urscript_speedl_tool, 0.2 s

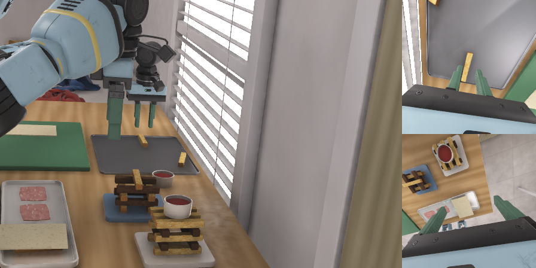R -124 311 1089, 0 100 0, 15 0 -99, 110. L -119 520 1843, 0 100 -1, -97 0 -26, 30. Base. Camera 589, 3 28 96, 100 -10 0

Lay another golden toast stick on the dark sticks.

speedl(in_tool([0.000, 0.000, 0.000, 0.00, 0.00, 0.00]), a=5) # right
rq_move(0) # right
speedl(in_tool([-0.057, -0.016, 0.073, 0.00, 0.00, 0.00]), a=5) # left
rq_move(186) # left
set_base([0.000, 0.000, 0.00])
